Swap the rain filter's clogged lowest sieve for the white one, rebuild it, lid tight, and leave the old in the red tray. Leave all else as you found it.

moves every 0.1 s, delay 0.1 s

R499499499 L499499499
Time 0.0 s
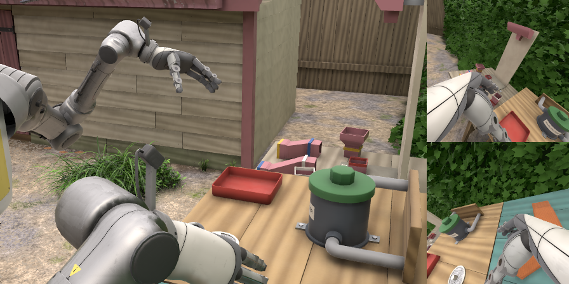C522 R500604391508556582590531470104t509490633i525612635m507613635r489613631e419608301 L488582551552557436426492433104t509510633i525388635m507387635r489387631e386620577

Ri499500500m500498500
Ri497500500m499479498r500489501
Ri494500500m498453484r499455493
Ri493500499m500443458r499438468
Rm501461455r500449443
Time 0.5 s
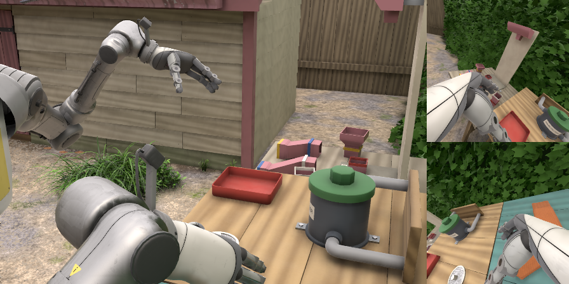C522 R500604391508556582590531470087t509490633i520612635m505574625r488579628e419608301 L488582551552557436426492433104t509510633i525388635m507387635r489387631e386620577

Rm502485469r500478451
Rr501496479
Rm500499493r501500494
Rr501501497
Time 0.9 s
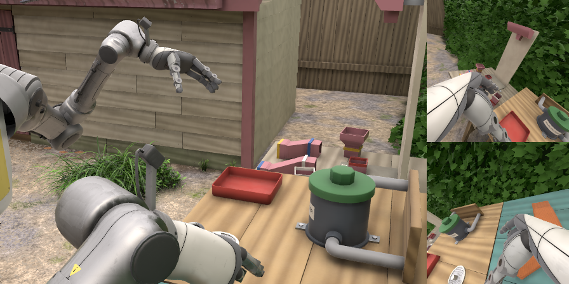C522 R500604391508556582590531470074t509490633i517612634m507547584r488543574e419608301 L488582551552557436426492433104t509510633i525388635m507387635r489387631e386620577

Rm500500497
hold
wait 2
R499498500 L498497500
R499493500e500494501 L498492500e501493500
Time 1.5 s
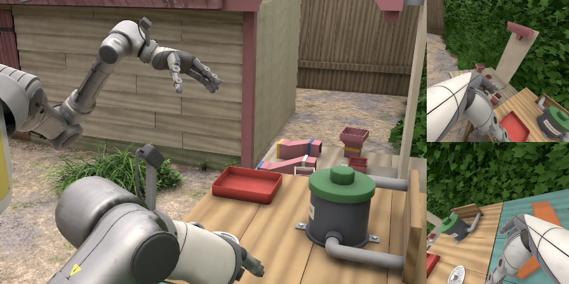C522 R500604391508556582590531470074t509490633i517612634m507547580r489544571e420608301 L488582551552557436426492433104t509510633i525388635m507387635r489387631e386620577

R499485499e500486500 L499484499e501485500
R498478499e500479500 L499478499e501479500
R498477499e500478500 L499476499e501477501
R499479499e500480501 L499479499e500479499
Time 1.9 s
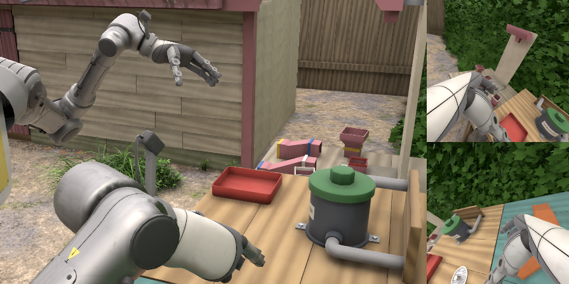C522 R500596391508556582590531470074t509490633i517612634m507547580r489544571e420601301 L488573551552557436426492433104t509510633i525388635m507387635r489387631e386612578

R499487499e500487501 L499487499e500487499
hold
R499499500
hold
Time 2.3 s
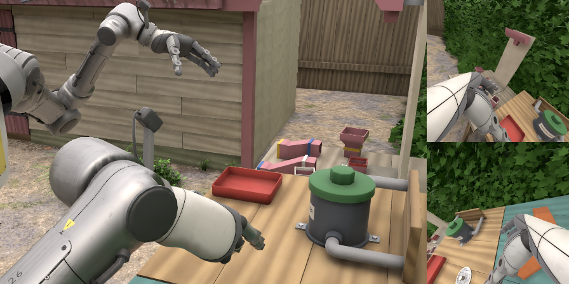C522 R500593391508556582590531470074t509490633i517612634m507547580r489544571e419597301 L488571551552557436426492433104t509510633i525388635m507387635r489387631e386609577

hold
hold
L498498499
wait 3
B501502502
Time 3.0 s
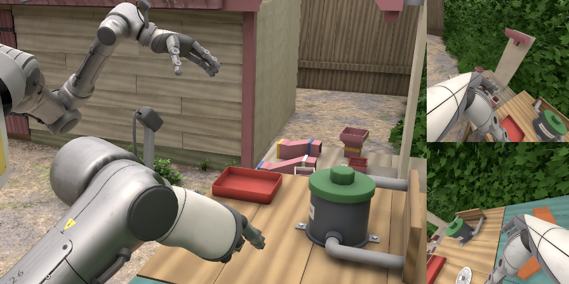C522 R500593392508556582590531470074t509490633i517612634m507547580r489544571e420597301 L488570551552557436426492433104t509510633i525388635m507387635r489387631e386609577

B506508511
B513519524
B520530537
B525539548
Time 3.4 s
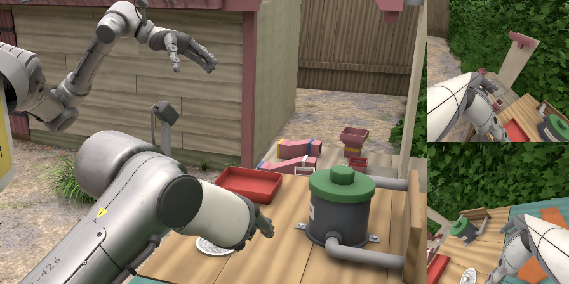C522 R508593405503556583592531476074t509490633i517612634m507547580r489544571e434597311 L487570564556557440430493429104t509510633i525388635m507387635r489387631e383608585

B530546557
B533552564
B535555568
B535556569
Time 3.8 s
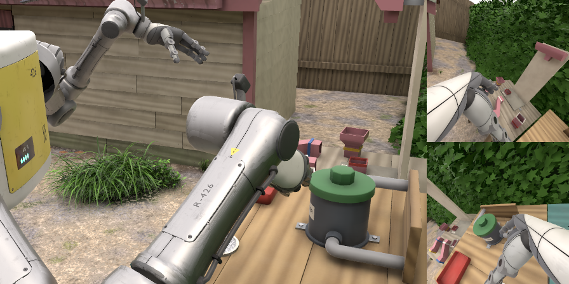C522 R531593458486556582595531495074t509490633i517612634m507547580r489544571e472597344 L477570609567557452446492416104t509510633i525388635m507387635r489387631e373608604

B533554566
B531550562
B528544554
B523536545
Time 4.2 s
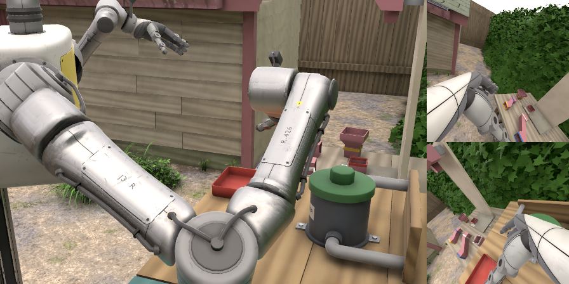C522 R540593500473556578595531510074t509490633i517612634m507547580r489544571e504597384 L463571641573557463460492409104t509510633i525388635m507387635r489387631e359609622

B517526532
B510515519
hold
hold
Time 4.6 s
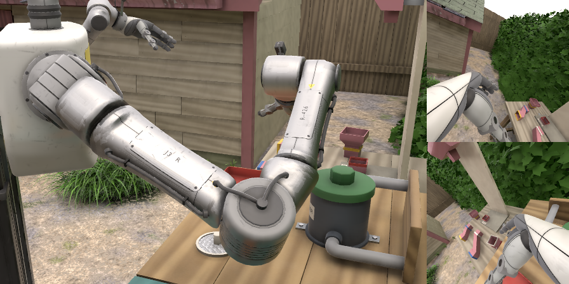C522 R542593517469556576594531516074t509490633i517612634m507547580r489544571e513597399 L456570653576557468466492406104t509510633i525388635m507387635r489387631e354608628

hold
hold
hold
hold
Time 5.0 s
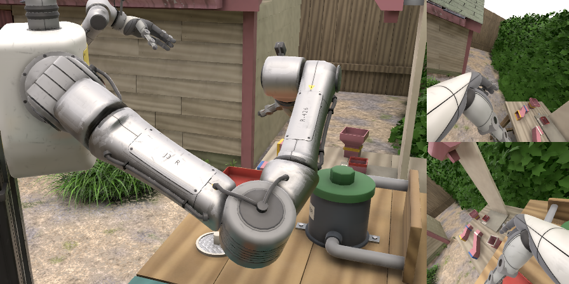C522 R542593517469556577594531516074t509490633i517612634m507547580r489544571e513597399 L457570653576557468466492406104t509510633i525388635m507387635r489387631e354609628

hold
hold
hold
hold
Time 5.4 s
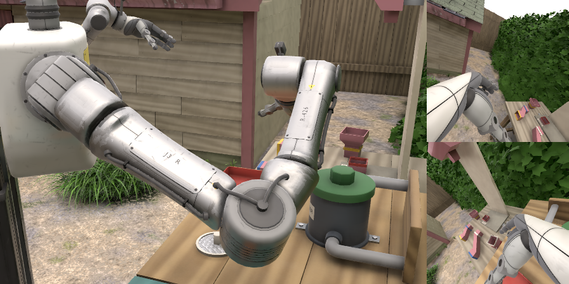C522 R542593517469556577594531516074t509490633i517612634m507547580r489544571e513597399 L457570653576557468466492406104t509510633i525388635m507387635r489387631e354609628

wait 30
R504497489495501498500t501503501i500495502
R510495478489501496500t501506501i500490502
R514494470485501494500t502509501
R515494466483502493500t502510500i500492500
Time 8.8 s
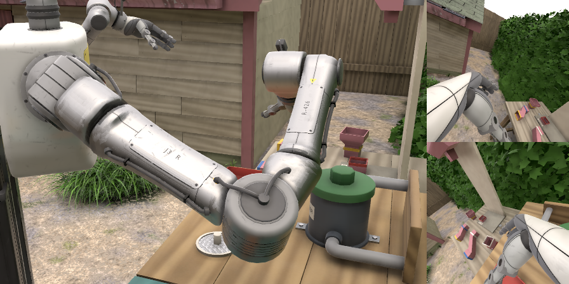C522 R544592511472565571595529512065t509495634i517604636m507547580r489544571e514590396 L457570653576557468466492406104t509510633i525388635m507387635r489387631e354609628

R516494465482502493500t501508499i499498499
R516494465481502493500t500502500i499497500
R516494466481502493500t500501500i500499500
R516493466482502493500t500506500i500494500m500500499r500500499
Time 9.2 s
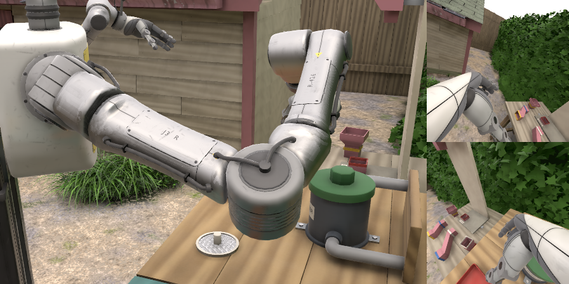C522 R551591496480583552598522502054t511503634i516599636m507547580r489544571e515576391 L457570653576557468466492406104t509510633i525388635m507387635r489387631e354609628

R516494466482502493500t500501500i500500499m500500499r500499500
R516495465481502493500t500502500i500498500e500479495
R516495466481502493500t500498500i500502500m500500501r500500501
R516496466481502493500
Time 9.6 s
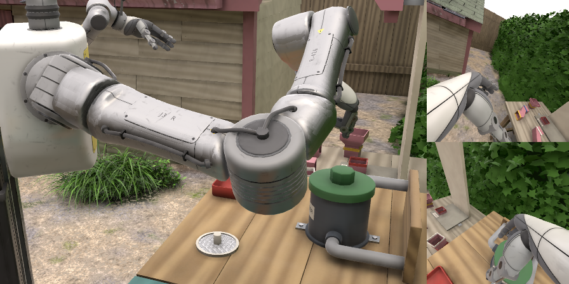C522 R558589480490595528599512494050t511506634i516597635m507547580r489543571e515566388 L457570653576557468466492406104t509510633i525388635m507387635r489387631e354608627

R516502467482502493500
R515507469483502493500
R510513478488501495500
R504517488493505497500
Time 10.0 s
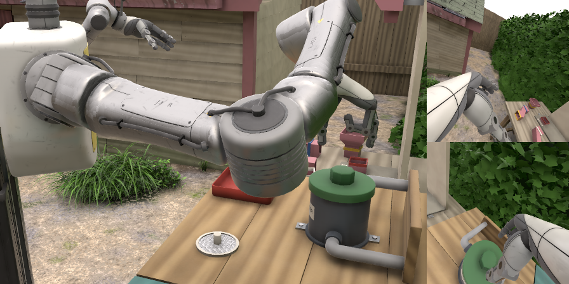C522 R565592465499600503599501490052t511505634i516598635m507547581r489544572e513561386 L457570653576557468466492406104t509510633i525388635m507387635r489387631e354608627

R501513496497523499500e512501516
R500505499499544500500e522482534 Le501499502
R499499501500554500500e525466543
R499498502499555500500e521451544
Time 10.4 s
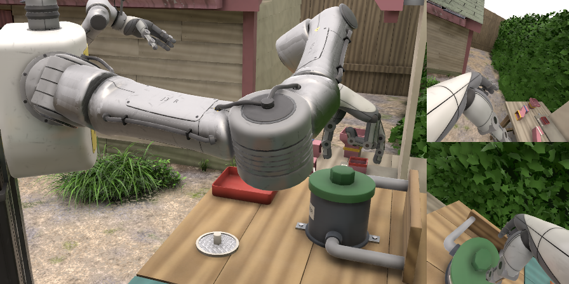C522 R566596464500600501582501442052t511505634i516598635m507547581r489544572e520555396 L457570653576557468466492406104t509510633i525388635m507387635r489387631e354608628

R499498500499556500500e516443547
R499497498499558500500e511444547
R499497498500558500500e507457544
R500497499500558500500e505470540
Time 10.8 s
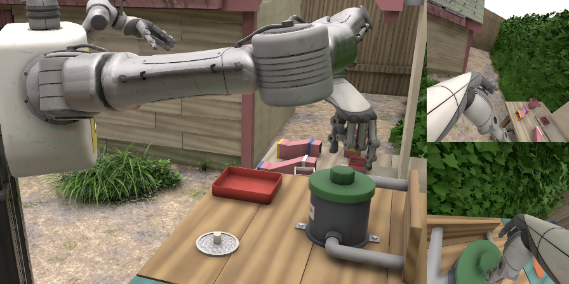C522 R566596464500600500514500401052t511505634i516598635m507547581r489544572e526534414 L456570653576557468466492406104t509510633i525388635m507387635r489387631e354608628

R500498499500558500500e504480535
R500498499500558500500e502483529
R499499499500557501500e500486522
R500498499501557500500e501495511
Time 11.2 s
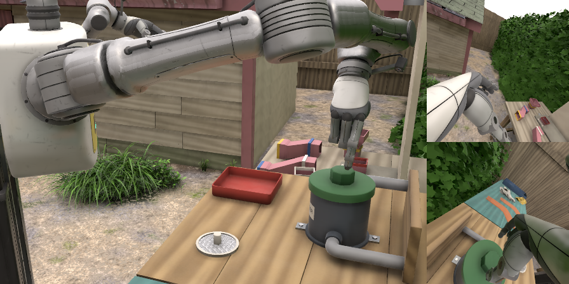C522 R566596464500600499436499423052t511505634i516598635m507547581r489544572e527526425 L457570653576557468466492406104t509510633i525388635m507387635r489387631e354608628

R500499499501558499500
R500500499501558500500e501514484
R500500499502557500500
R499499499502557500500
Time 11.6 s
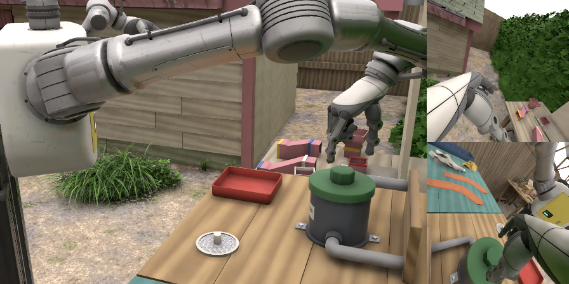C522 R566595464500600499401500485052t511505634i516598635m507547581r489544572e527529420 L457570653576557468466492406104t509510633i525388635m507387635r489387631e354608628

R498499499501558500500
R499499499502558500500
R499499499502558500500
R499499499502558500500
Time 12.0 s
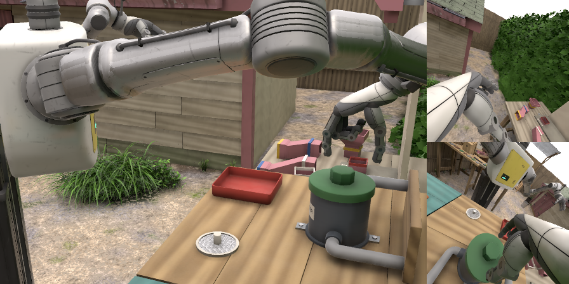C522 R566596464500600498429501570052t511505634i516598635m507547581r489544572e519530401 L457570653576557468466492406104t509510633i525388635m507387635r489387631e354608628

R499498499502558499500
R499498499502556499500
R499498500502546499500e474488472
R499498501502532499500
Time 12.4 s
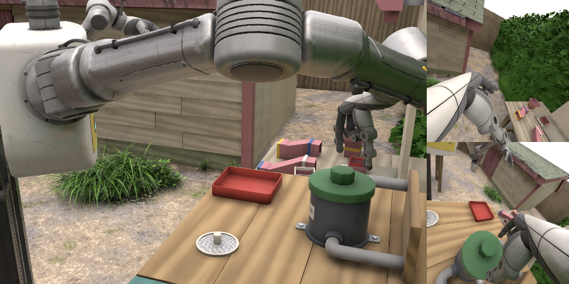C522 R566596464499600499491501600052t511505634i516598635m507547581r489544572e507525386 L456570653576557468466492406104t509510633i525388635m507387635r489387631e354608628

R500498501502517499500
R500498500
R499499499501501500500
hold
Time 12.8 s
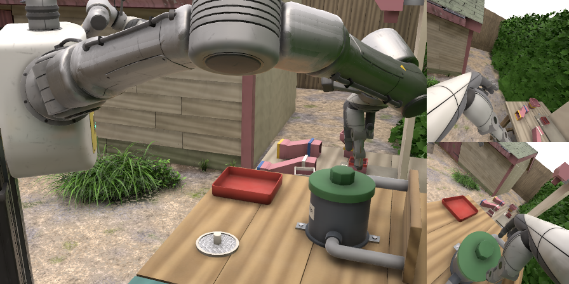C522 R566595464500600500513500599052t511505634i516598635m507547581r489544572e504524384 L457570653576557468466492406104t509510633i525388635m507387635r489387631e354608628

R498500500t500501500i500498500
R496504503500496500500t501504500i500495500
R494509506500492500500t501507500i500492500
R493516507500490500500t501510500i500490500
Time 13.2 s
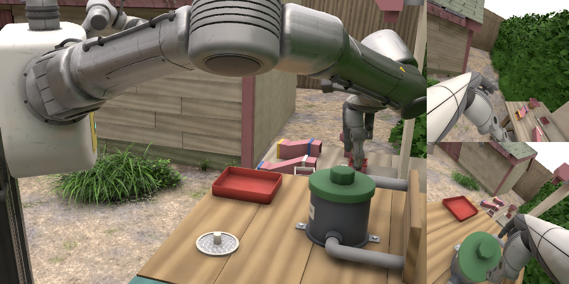C522 R565597466500600500507500600045t512508634i516593635m507547581r489544572e505525384 L456570653576557468466492406104t509510633i525388635m507387635r489387631e354608628

R494520506500491500500t502511500i500490500
R496520503t501510500i500490500
R498517501t501508500i500490500
R499510499t501507500i500489500
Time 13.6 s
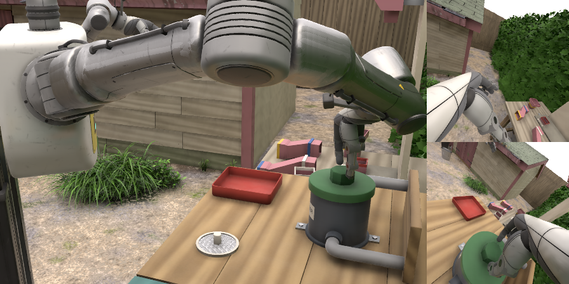C522 R563606468500600500499500600028t514520634i516580636m507547580r489544572e508529386 L457570653576557468466492406104t509510633i525388635m507387635r489387631e354608628

Rt500500499i501496499
R499501499t501514497i503483496m500500497r500500497
Rt502528492i504470490
Rt503534490i505466488m500500496r500500497
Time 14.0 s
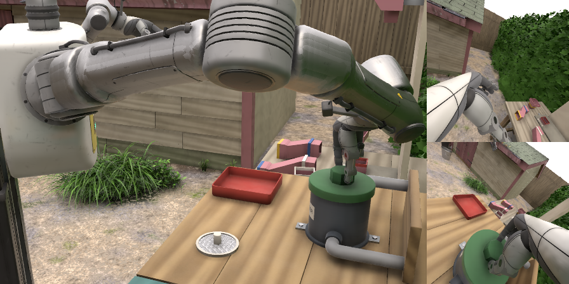C522 R563607468500600500499500600026t514521634i517578635m507547579r489544570e509530386 L456570653576557468466492406104t509510633i525388635m507387635r489387631e354609628

R499500498500498500500t503536489i505464487m500500497r500500497
R499500499500487500500t503535489m500500497r500500497
R497500499499473500500t503534489i500463486m500500497r500500497
R496500499499458500500t503534489m500500497r500501497
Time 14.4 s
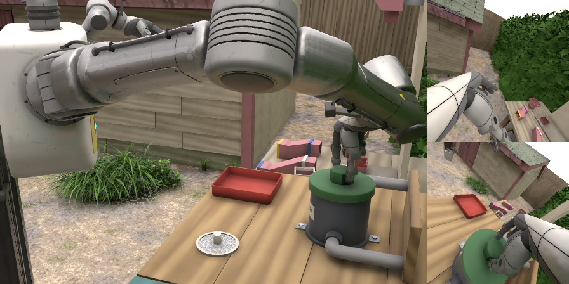C522 R564606468500600500488500599024t514522633i525577636m507547575r489544566e511531389 L457570653576557468466492406104t509510633i525388635m507387635r489387631e354608628

R496500498499448500500t504534490m500500497r500501497e528511539
R496500497499443500500t505535489m500500497r500501497e529509547
R496500496499441500500t506535489i493463485m500500497r500501497e527507551
R497500495499441501500
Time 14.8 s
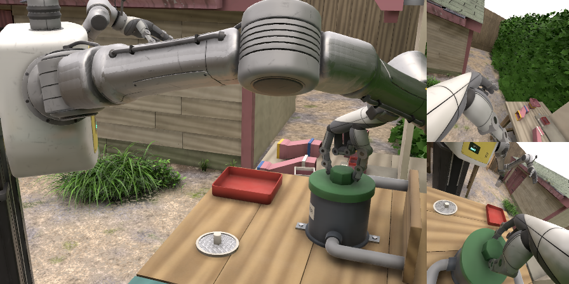C522 R563606469501600501418500558024t514522634i525577636m507547570r489545562e522535405 L456571653576557468466492406104t509510633i525388635m507387635r489387631e354609628

R499500496499442500500t508535489m500501498r500501499
R500500498498443500500t508535489i503464487r500501499
R500500499498443500500t508535489m500501499
R501500499498442500500e505488535
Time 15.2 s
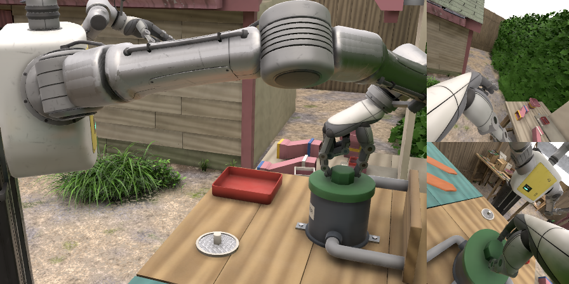C522 R563606468500600501401500489025t514522634i515578635m507548568r489546560e528535421 L456570653576557468466492406104t509510633i525388635m507387635r489387631e354608628

R500500499499442500500
R500500499499443499500
R501500499499443499500
R501500499499442499500e493477503
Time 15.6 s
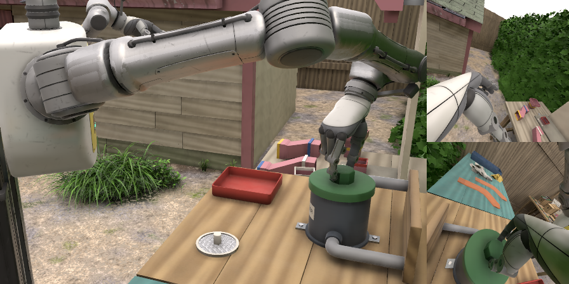C522 R563606467500600500449500414025t514523634i515579635m507549568r489546560e528528427 L456570653576557468466492406104t509510633i525388635m507387635r489387631e354608628

R501500499500442500500
R501500499500443500500
R501500500500443500500
R501500500500442499500e486483472
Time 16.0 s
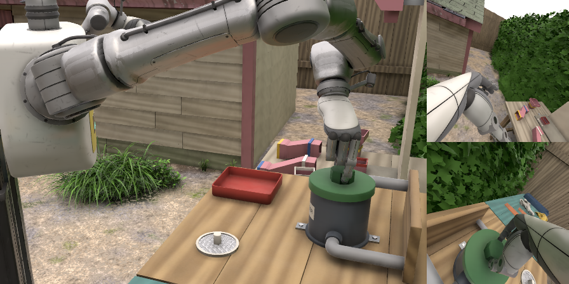C522 R563606467499600500519500402025t514522634i515579635m507549568r489546560e524519422 L456570653576557468466492406104t509510633i525388635m507387635r489387631e354608628

R501500500501442499500
R501500500501442500500
R501500500500442500500
R500500500501442499500e476501451
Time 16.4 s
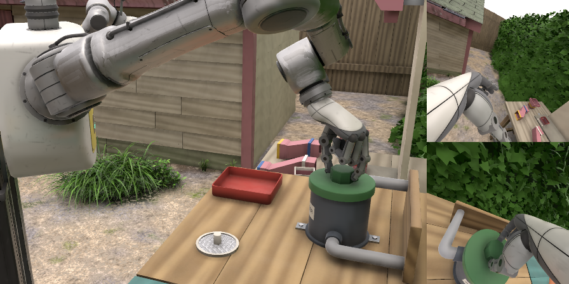C522 R563606467499600499585500448025t514522634i515578635m507549568r489546560e515516405 L456570653576557468466492406104t509510633i525388635m507387635r489387631e354608628

R500500500501443500500
R500500500501446500500
R499500500501451500500
R499500500502462500500
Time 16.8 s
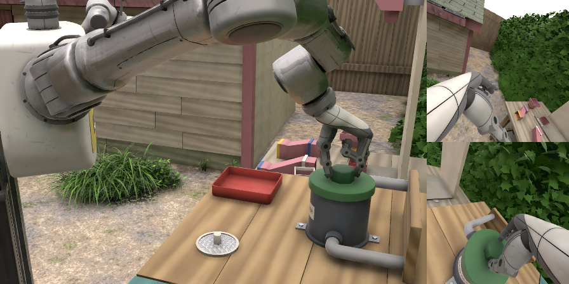C522 R563606467500600498595501532025t514522634i515578635m507549568r489546560e506519388 L456570653576557468466492406104t509510633i525388635m507387635r489387631e354608628

R500500500502480500500
hold
R499500500501499500500
hold
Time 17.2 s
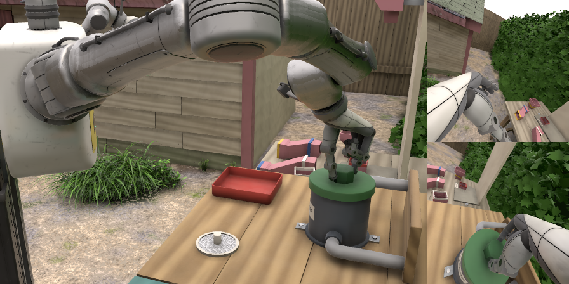C522 R563606467500600499588500548025t514522634i516578635m507549568r489546560e504521385 L456570653576557468466492406104t509510633i525388635m507387635r489387631e354608628

hold
R499500500501502500500t503520496i503479495
R499500500501503500500t500502500i500498500
R499500500501504500500t500499500i500501500
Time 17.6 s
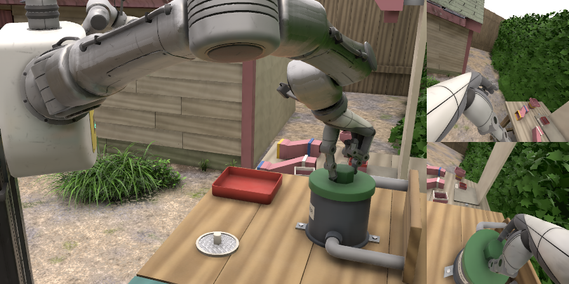C522 R563606467500600500588500547027t514521634i516579635m507549568r489546560e504521385 L457570653576557468466492406104t509510633i525388635m507387635r489387631e354608628

R499500500500507500500e503495507
R499500500500519501500i500501500
R499500500500532500500t500500499
R499499501500544500500t500496500i500504500
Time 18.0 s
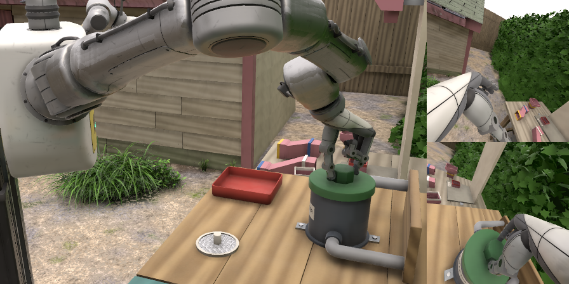C522 R563606467499600500596501529029t513519634i515581636m507549568r489546560e506518389 L457570653576557468466492406104t509510633i525388635m507387635r489387631e354608628

R500498501500552499500t499493500i500507500m500499505r500498505e524489545
R500499500499556499500t499495500i500505500m500499506
R499498500499556500500t500499500i501502500m500500506r500499507
R499499500499556500500m500500506r500499506e523501552
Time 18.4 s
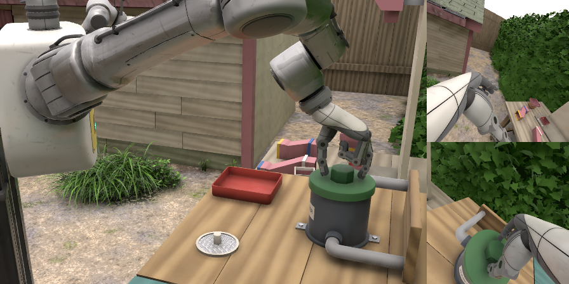C522 R563606468500600501591501458037t513514634i515587636m507547573r489544565e516516407 L457570653576557468466492406104t509510633i525388635m507387635r489387631e354608628

R499499499499556500500m500499506r500499505
R499499499499556500500
R499500499499556500500t500501500m500500502
R499500499499556500500r500500501e513516530
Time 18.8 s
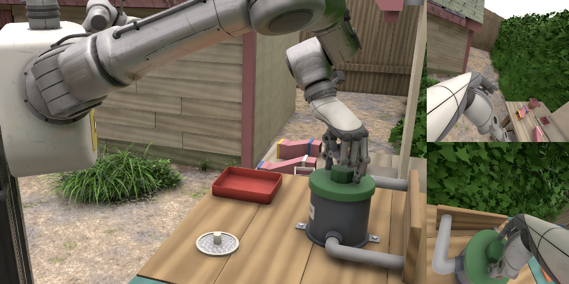C522 R563606468500600501532500405036t513515634i516586636m507547580r489543570e524519422 L457570653576557468466492406104t509510633i525388635m507387635r489387631e354608628

R499499499500556501500
R499499499500556501500
R499500499500556500500
R499500499500556500500
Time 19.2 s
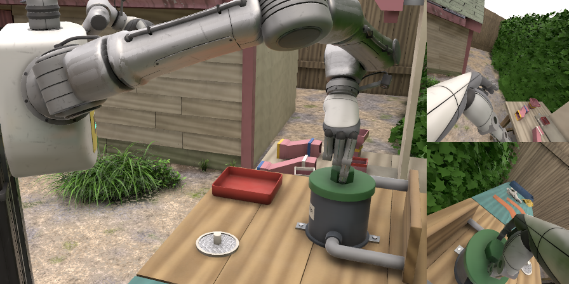C522 R563606468500600500454500411035t513515634i516586636m507547580r489543571e528527428 L456570653576557468466492406104t509510633i525388635m507387635r489387631e354608628

R499500499501555500500
R499500498501555500500e502517485
R499500498501555500500
R499499498501556500500
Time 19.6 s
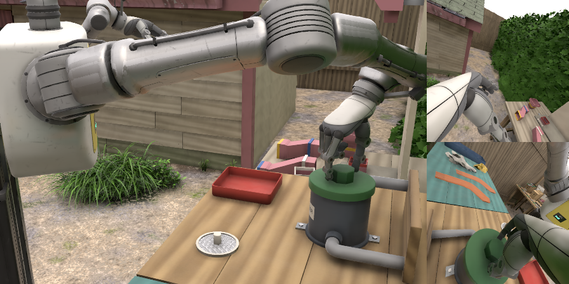C522 R563606468500600499404500471035t513515634i516586636m507547580r489543571e528534422 L457570653576557468466492406104t509510633i525388635m507387635r489387631e354608628

R499499498501556500500
R499499498501556500500e487501459
R500499498502556500500
R499499498502556499500
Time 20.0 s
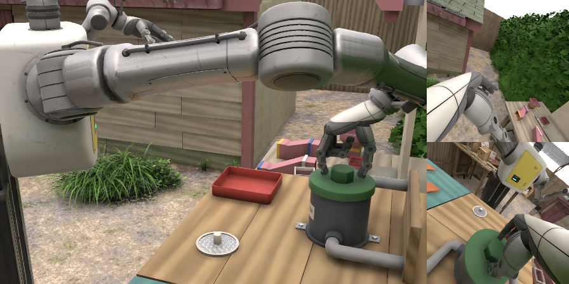C522 R563606468500600498413501549035t513515634i516586636m507547580r489543571e523535406 L457570653576557468466492406104t509510633i525388635m507387635r489387631e354608628

R499499498501556499500
R499499499501556499500e472488458
R499498499502556499500
R499498500502555499500
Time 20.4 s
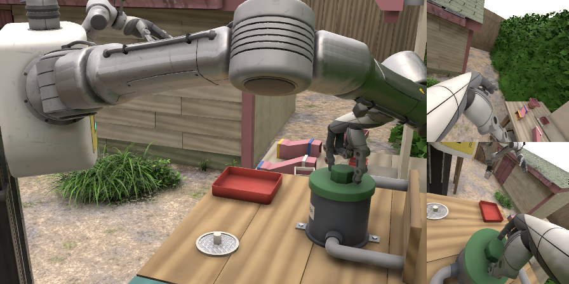C522 R563606467499600498485502599035t513515634i516586636m507547580r489543571e511530389 L457570653576557468466492406104t509510633i525388635m507387635r489387631e354608628

R499498500502552499500
R499498500502533499500
hold
R499499500501502499500
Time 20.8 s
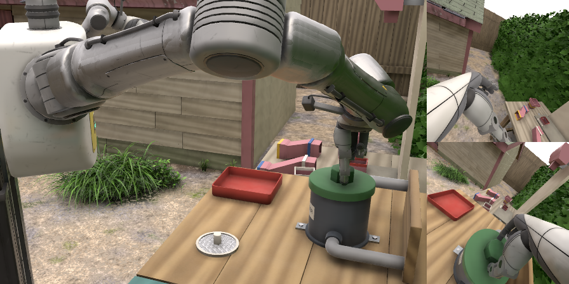C522 R563606468499600500533500594035t513515634i516586636m507547580r489543571e504524384 L456570653576557468466492406104t509510633i525388635m507387635r489387631e354608628

hold
hold
hold
R499499499
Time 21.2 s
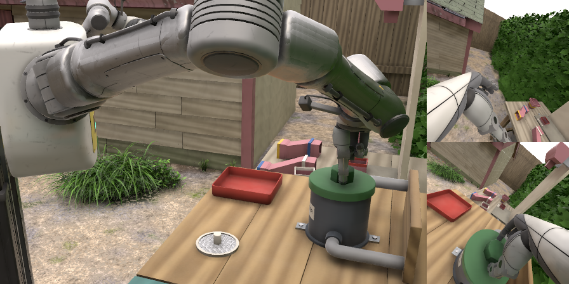C522 R563606468500600500534500594035t513515634i516586636m507547580r489543571e504524383 L457570653576557468466492406104t509510633i525388635m507387635r489387631e354608628

R499499498
hold
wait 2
R499499499499499500500t500502501i500496500
R499499499499497500500t501505501i500493500
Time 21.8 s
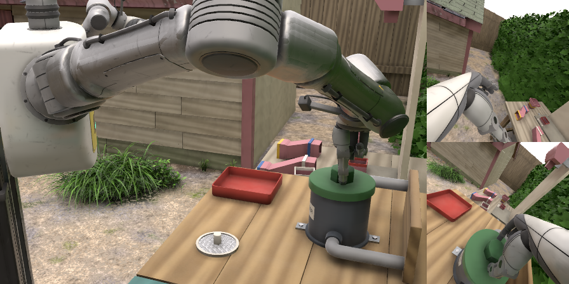C522 R563606467500600500533500594035t513515634i516586636m507547580r489543571e504524383 L457570653576557468466492406104t509510633i525388635m507387635r489387631e354608628

Rt501508500i500490500
R499499500500498500500t502510500i500490500
R499499499501497500500t501506500i500500499
R499499499501494500500t501511498i502486497m500500499r500500499
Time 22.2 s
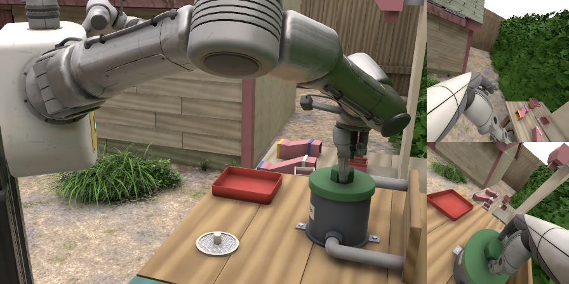C522 R563606467500600500530500595027t514521635i516580636m507547580r489543571e504525383 L457570653576557468466492406104t509510633i525388635m507387635r489387631e354608628

R499500499500483500500t502525493i504472492m500500496r500500497
R499500500499470500500t503534488i505462486e515513512
R499499500500457500500t503533489i505463487m500500497r500500497
R499499499500447500500t503535488i507461486m500500497r500500497
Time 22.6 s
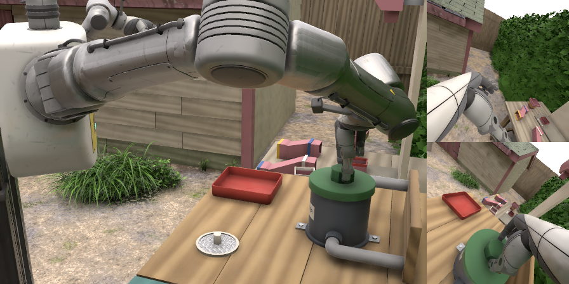C522 R563606467500600500490500599024t514523634i515579635m507547576r489543568e510530387 L457570653576557468466492406104t509510633i525388635m507387635r489387631e354608628

R499499499500443500500t503536488m500500497r500500497e531513541
R499499499499443500500t503535488m500500497r500500497
R499499499499443500500t503535488m500500497r500501497
R499499499499443500500t503535488m500500497r500501497
